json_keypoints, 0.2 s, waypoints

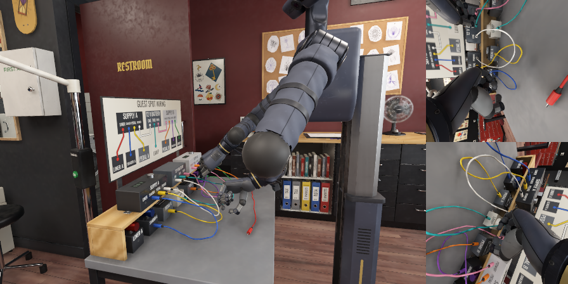R 475 -38 138, 54 -50 -68, 43 86 -29, 8, tips 17 30 106, 18 64 108, 6 43 74, -10 41 64, -22 39 59. L 339 201 83, 37 58 -73, -88 46 -8, 7, tips 18 -31 107, 18 -63 108, 6 -43 74, -10 -40 66, -21 -39 59. Base. Camera 180 901 435, 26 -95 -16, -96 -26 -3
{"right": {"points": [410.9, 21.4, 219.5, 469.3, -50.2, 141.7, 481.3, -26.4, 133.8], "thumb": [17.3, 30.4, 106.0], "index": [17.6, 63.5, 108.0], "middle": [6.3, 42.9, 73.8], "ring": [-9.7, 40.9, 64.4], "little": [-21.6, 39.0, 59.1]}, "left": {"points": [294.8, 131.9, 170.2, 326.6, 207.6, 81.6, 350.8, 194.9, 83.7], "thumb": [17.9, -30.8, 106.7], "index": [17.6, -63.3, 108.2], "middle": [6.2, -43.3, 73.9], "ring": [-10.2, -40.5, 65.8], "little": [-21.2, -39.4, 59.2]}, "base": [0.0, 0.0, 0.000]}

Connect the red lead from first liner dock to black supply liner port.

{"right": {"points": [393.5, -10.0, 205.5, 443.9, -87.6, 127.8, 459.6, -65.6, 121.0], "thumb": [17.2, 30.3, 106.1], "index": [18.1, 63.0, 107.9], "middle": [6.2, 43.1, 74.2], "ring": [-9.8, 41.0, 65.5], "little": [-21.5, 39.0, 59.2]}, "left": {"points": [277.1, 121.0, 163.9, 302.1, 198.4, 74.7, 327.5, 187.6, 76.7], "thumb": [18.1, -31.1, 106.4], "index": [17.5, -63.0, 108.1], "middle": [5.7, -43.9, 73.4], "ring": [-10.2, -40.4, 65.9], "little": [-20.9, -39.5, 59.2]}, "base": [0.1, 0.0, 0.000]}
